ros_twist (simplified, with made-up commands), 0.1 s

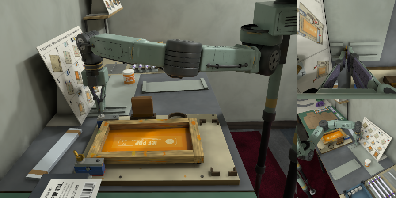R 805 32 33, 0 0 -100, -100 2 0, 3. Base. Camera 529 888 454, 9 -90 -42, -100 -7 -7

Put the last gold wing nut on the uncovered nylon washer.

twist: {linear: {x: -0.002, y: 0.010, z: 0.022}, angular: {x: 0.00, y: 0.00, z: 0.08}}
gripper: {position: 0.000}
cmd_vel: {linear: {x: 0.000, y: 0.000}, angular: {z: 0.00}}
